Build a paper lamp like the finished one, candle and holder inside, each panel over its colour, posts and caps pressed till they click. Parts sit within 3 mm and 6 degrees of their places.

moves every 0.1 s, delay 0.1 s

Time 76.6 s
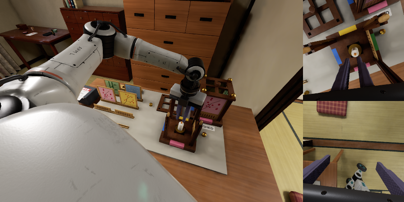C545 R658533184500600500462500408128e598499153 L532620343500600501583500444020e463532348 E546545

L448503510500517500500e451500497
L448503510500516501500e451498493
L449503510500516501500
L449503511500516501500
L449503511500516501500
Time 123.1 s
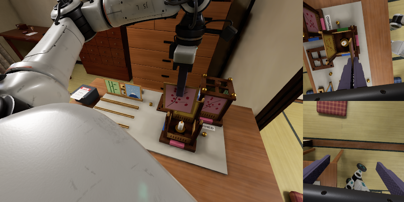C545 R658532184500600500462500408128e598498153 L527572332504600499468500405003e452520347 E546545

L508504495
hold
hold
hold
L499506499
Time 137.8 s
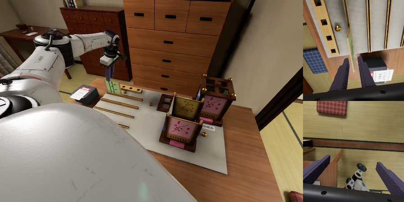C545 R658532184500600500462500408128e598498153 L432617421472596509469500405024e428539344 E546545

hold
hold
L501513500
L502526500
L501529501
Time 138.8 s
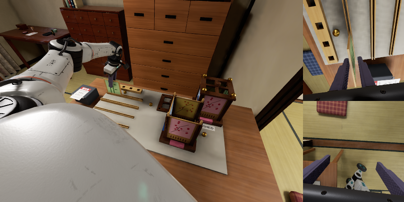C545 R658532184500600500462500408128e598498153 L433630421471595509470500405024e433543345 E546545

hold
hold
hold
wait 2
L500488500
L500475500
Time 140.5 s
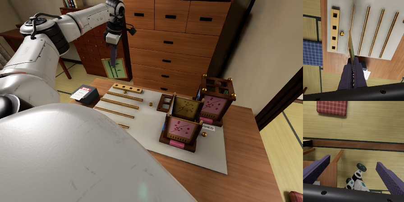C545 R658532184500600500462500408128e598498153 L449586410476597502502503400003e427530344 E546545

L543491470500485498500
L543492469499485497500
L543493469499485497500e512494504
L544493470499485498500e515492504
L543492470499485499500
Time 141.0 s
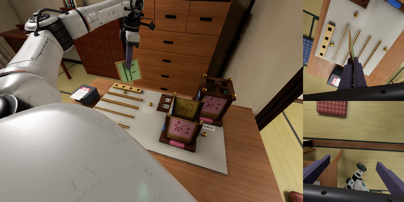C545 R658532184500600500462500408128e598498153 L472581393479598496530503405003e431527345 E546545

L543492469499485499500
L543492469499485498500
L543492470499485499500e520490502
L543492470499485499500e523486502
L543492470499485499500e523483500
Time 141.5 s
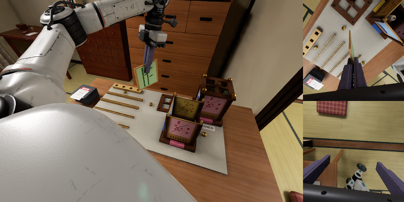C545 R658532184500600500462500408128e598498153 L496576376483598490556501417003e442524347 E546545

L543492470499485499500
L542491470499485500500
L543492470499485500500
L543492470499485500500
L543492470498485500500
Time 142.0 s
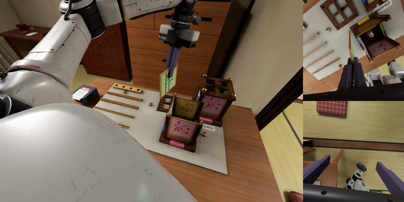C545 R658532184500600500462500408128e598498153 L520572359487598484577500436003e457518347 E546545

L542492470498485500500
L543492470499485500500e533491492
L543492470499485501500e534491489
L542495471498487501500e535495488
L539501473498490500500
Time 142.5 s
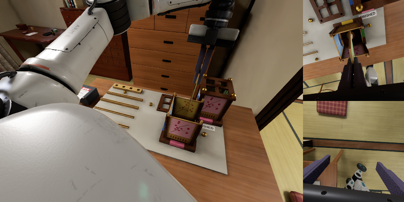C545 R658532184500600500462500408128e598498153 L543567343490597478592500460003e475514343 E546545

L526510482499494500500
L512515492
L504511498
L500504499
hold
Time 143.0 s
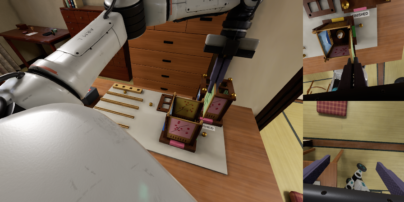C545 R658532184500600500462500408128e598498153 L553572336492597476594500467003e485515339 E546545

hold
L500502502
L499505502
L499512501
L499517500
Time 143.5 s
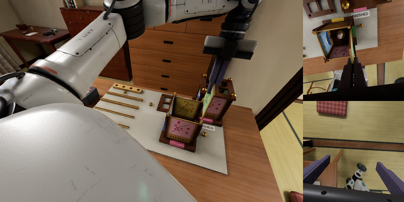C545 R658532184500600500462500408128e598498153 L553574336492597476594500467003e485516340 E546545

L499520500
L500522501499500500500
L500530503497500501500
L501538504496500502500
L501543503497500501500
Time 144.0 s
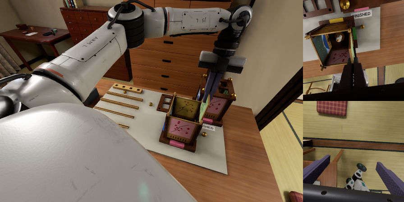C545 R658532184500600500462500408128e598498153 L553587337491596473594500467003e485522341 E546545

L500545501
L500542500
L500536501
L500527501
L500517500
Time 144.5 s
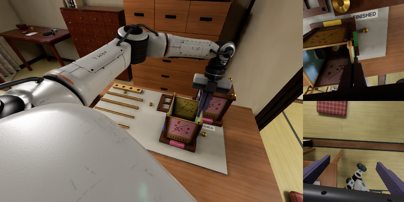C545 R658532184500600500462500408128e598498153 L553610337490595471594500467003e486534342 E546545

L500508500
L500502500
hold
hold
L500501500501501500512
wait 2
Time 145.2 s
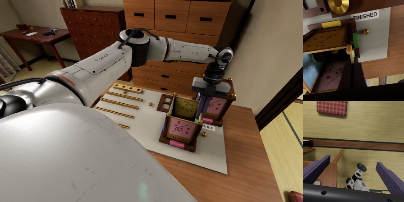C545 R658532184500600500462500408128e598498153 L553612338490595472594500466006e487536342 E546545

L500500500500500500500
hold
hold
hold
L500487500
L500472500
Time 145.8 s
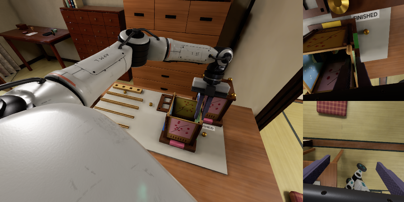C545 R658532184500600500462500408128e598498153 L553612338490595472594500466015e487536342 E546545

L499459503501500499500
L496456509502500499527
L491467525504500499500
L486484540506500498500e487488504
L483501548508500498500e485495505
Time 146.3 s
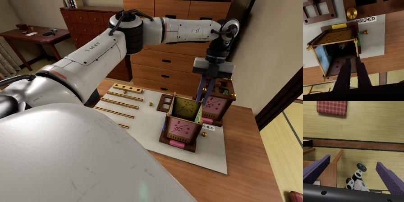C545 R658532184500600500462500408128e598498153 L550593345492597477594500466015e484527343 E546545

L483513550508500498500e486501504
L484520549508500497500
L484521548508500497500
L484522547508499498500
L485524546508499497500
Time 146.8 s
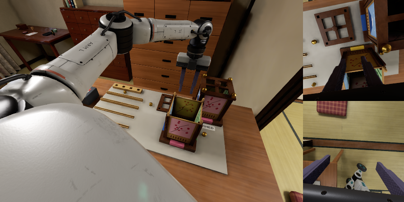C545 R658532184500600500462500408128e598498153 L541601372497600491594500467042e476527345 E546545

L486529543508500497500
L486534540509500497500
L489539534509500497500
L492544528508500497500
L495548519508500498500
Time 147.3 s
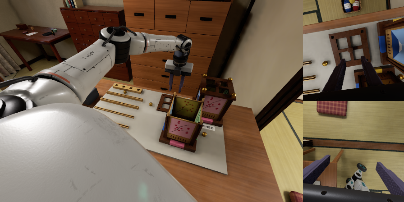C545 R658532184500600500462500408128e598498153 L534620394502600506594500467042e473536347 E546545

L498548511507500498500
L500538505505500498500
L500526502
L501513500
hold
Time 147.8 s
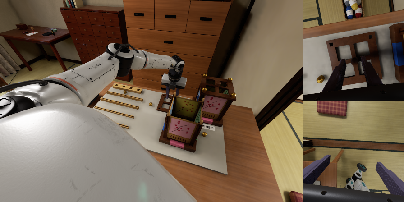C545 R658532184500600500462500408128e598498153 L533640398505599514594500467042e473547346 E546545

hold
hold
L500507500
L500514499
L501516499
L501513499500500500460
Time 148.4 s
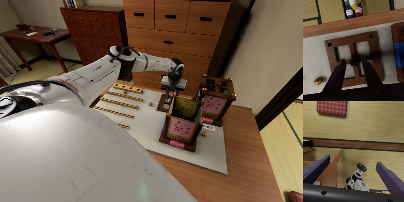C545 R658532184500600500462500408128e598498153 L533643398505599514594500467042e475549345 E546545

L501509499500500500460
L500503500500500499460
L500501500
L500500500500500500476
hold
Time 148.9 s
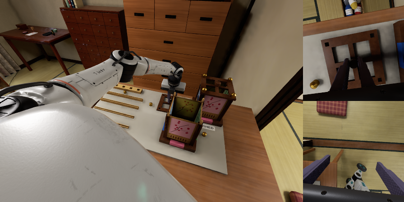C545 R658532184500600500462500408128e598498153 L533647398505599514594500467022e476551344 E546545

hold
hold
hold
L500488500
L500474500
L500460500
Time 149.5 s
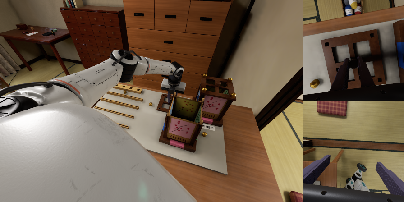C545 R658532184500600500462500408128e598498153 L533645398505599514594500467022e475550345 E546545

L499453499
L500449500
L500448500e491472503
L500448500500501500500e492471501
L500449499
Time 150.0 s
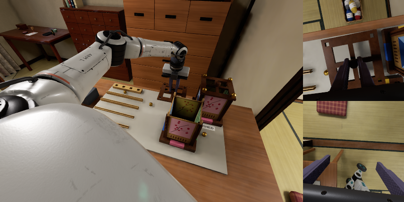C545 R658532184500600500462500408128e598498153 L533620398505599515594500467022e468537347 E546545

L499450498
L501449496499501500500
L502453487
L503458477
L503469465
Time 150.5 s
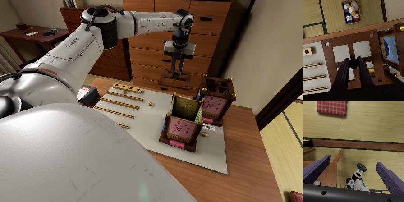C545 R658532184500600500462500408128e598498153 L533592395506599514594499465022e465524347 E546545

L504481456500501501500
L505494451
L505502449499501500500
L505507449
L505508449
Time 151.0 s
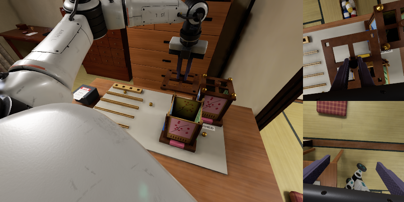C545 R658532184500600500462500408128e598498153 L536583371506599515593500464022e458518347 E546545

L506509449e504495499
L506509452499501500500
L504511466
L502512481
L500508492
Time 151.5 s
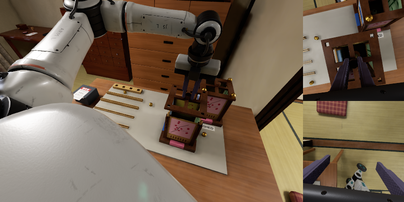C545 R658533184500600500462500408128e598498153 L538589346506599515593500463022e460517346 E546545

hold
L500500500
hold
hold
L500502501
L501505501
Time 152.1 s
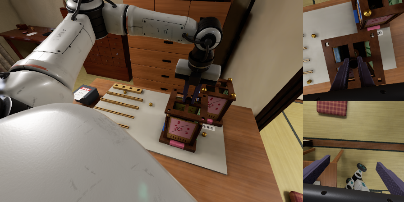C545 R658533184500600500462500408128e598498153 L538591344506599514593500463022e460518346 E546545

L501508501
L500510500
L500513500
L500514500
L500509500
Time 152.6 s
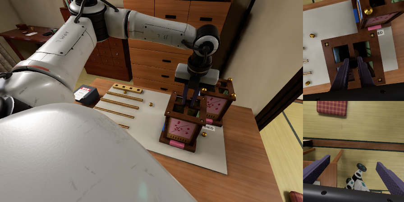C545 R658533184500600500462500408128e598498153 L539596345506599514593500463022e461520347 E546545

hold
hold
L500501500500501501516
hold
L500501500500500500500
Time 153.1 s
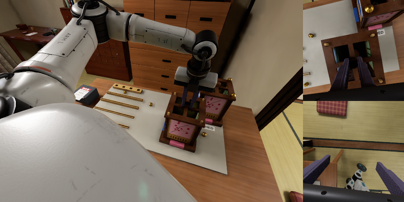C545 R658533184500600500462500408128e598498153 L539598345506599514593500463022e462521347 E546545

hold
hold
hold
hold
hold
L500487500
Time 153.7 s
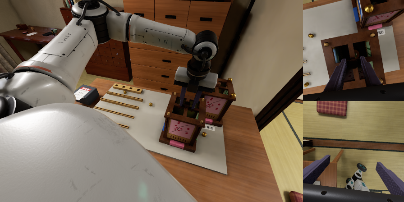C545 R658533184500600500462500408128e598498153 L539598345506599514593500463038e461521347 E546545

L498474501500500500497
L491467508
L482468517501500500500
L473485526501499500500e471496499
L467504532502499500500
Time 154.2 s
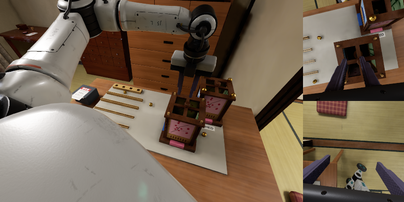C545 R658533184500600500462500408128e598498153 L533584350506599515593500463035e456517346 E546545

L466517533
L467522532502500500500
L467524532502499499500
L467524532502499499500
L467524532
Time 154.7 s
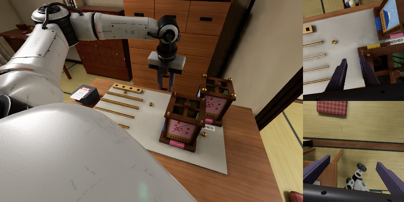C545 R658532184500600500462500408128e598498153 L515595368507598518593500464035e437523346 E546545

L467524532502499500500
L467524532502499500500
L467523532502500499500e481508493
L467523532502500499500
L468523531502499499500
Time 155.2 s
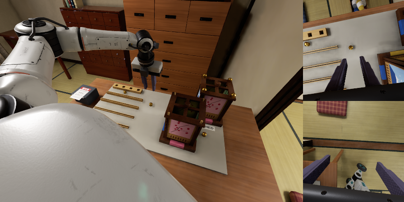C545 R658532184500600500462500408128e598498153 L496608386508598521594500465035e424530342 E546545

L467524531502499500500
L467524532502499500500
L467524532502499499500
L468523531502500499500
L468523531503500500500
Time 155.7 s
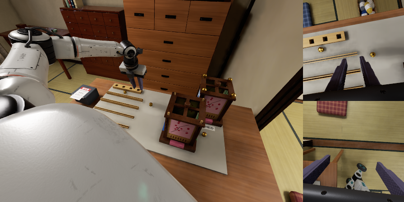C545 R658532184500600500462500408128e598498153 L478621403509597523594500466035e418535340 E546545

L468523532
L467524532502499499500
L467524531502499499500e511505506
L467523531502499499500
L471522530
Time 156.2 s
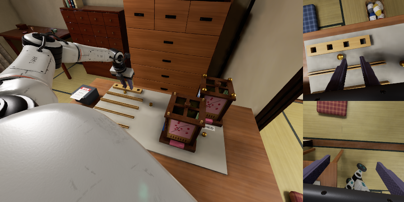C545 R658532184500600500462500408128e598498153 L460635420510596526594500467035e421538341 E546545

L479521521
L490518510
L496510504
hold
L500500500501500500500
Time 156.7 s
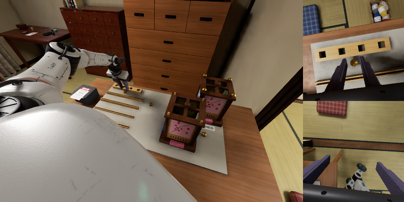C545 R658532184500600500462500408128e598498153 L452643428510596527594500467035e430545344 E546545

hold
hold
L500506500
L500512500
L501514500
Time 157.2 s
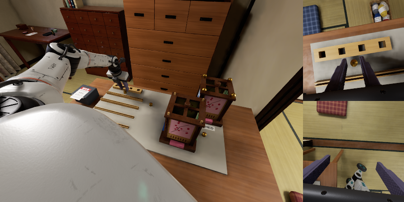C545 R658533184500600500462500408128e598498153 L452645428510595528594500467035e430546344 E546545

L500512501500500501465
L500507500
L500503500500500500500
hold
hold
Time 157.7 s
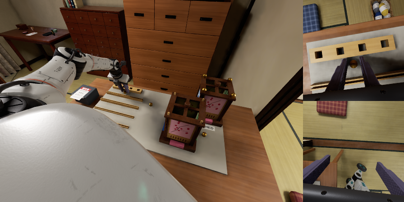C545 R658533184500600500462500408128e598498153 L452649428509596528594500467023e433549345 E546545

hold
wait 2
L500488500
L501474499
L506463494
L514458489
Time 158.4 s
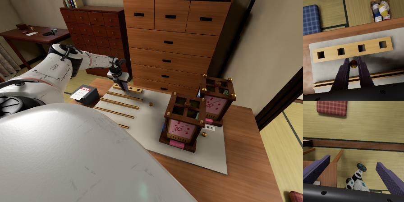C545 R658532184500600500462500408128e598498153 L452644428509596528594500467021e430546344 E546545

L521460482
L527466477
L532472474
L535476472
L537479471
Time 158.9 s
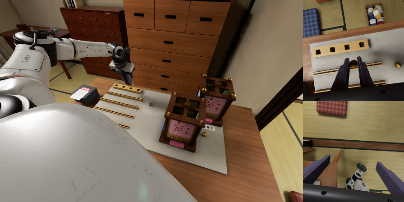C545 R658532184500600500462500408128e598498153 L465624418509595528594501467021e418536340 E546545

L537481470
L537482470e504494501
L537482470e507491503
L536482471
L536482471
